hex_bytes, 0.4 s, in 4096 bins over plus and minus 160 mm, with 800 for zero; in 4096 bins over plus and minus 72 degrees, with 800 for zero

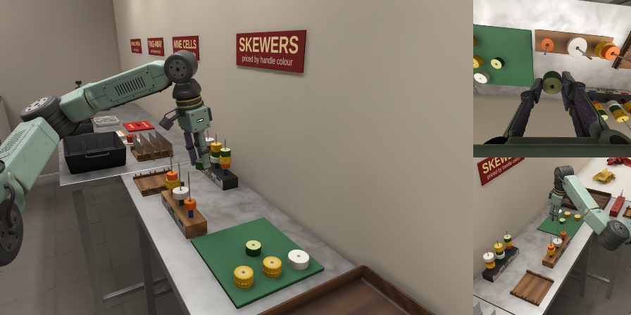R -93 293 774, 15 98 10, -56 0 83, 34. Camera 489, 0 35 94, 100 0 0

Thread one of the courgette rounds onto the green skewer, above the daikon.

96DA86707800800800BB2
